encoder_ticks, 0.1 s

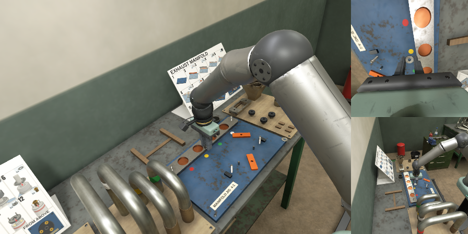R joints 5 39 -7 94 6 48 80, 589 -100 66, 0 0 -100, 100 -9 0, 21. Torso joints 536. Base. Camera 137 336 675, 67 -47 -58, -66 -74 -16
2105,2489,1964,3115,2118,2593,2960,21,536,0,0,2048

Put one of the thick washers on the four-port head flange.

2039,2495,1953,3089,2126,2614,3049,0,536,0,0,2048
